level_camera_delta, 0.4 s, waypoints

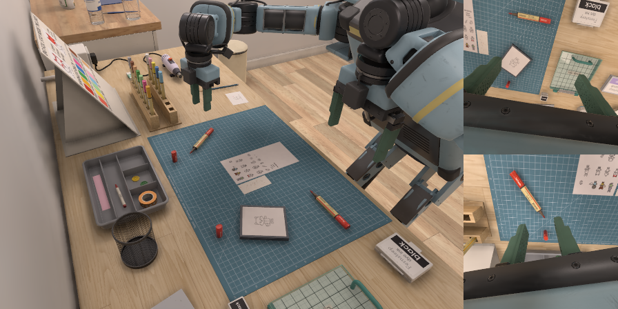R -81 485 791, 0 100 0, 68 0 -73, 40. L 234 361 476, 0 100 0, 45 0 -89, 110. Base. Camera 652, 1 65 76, 100 -1 0

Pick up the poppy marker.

R494592538500460500500 L500500500 B500500500
